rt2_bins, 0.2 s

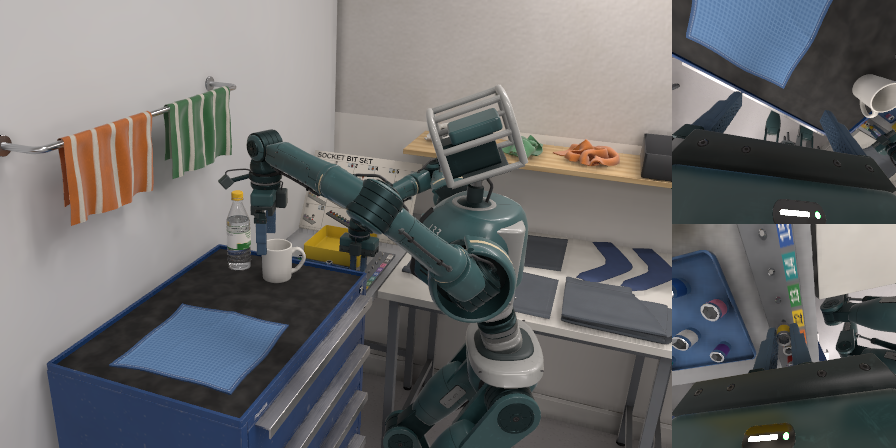R 304 -364 55, 0 1 -100, -96 29 0, 18. L 493 156 384, 0 0 -100, 0 -100 0, 110. Base. Camera 254 1513 973, 6 -93 -37, -100 -7 2

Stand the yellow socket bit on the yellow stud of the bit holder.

0 128 128 125 126 129 128 255 128 128 128 128 128 128 0 128 128 128
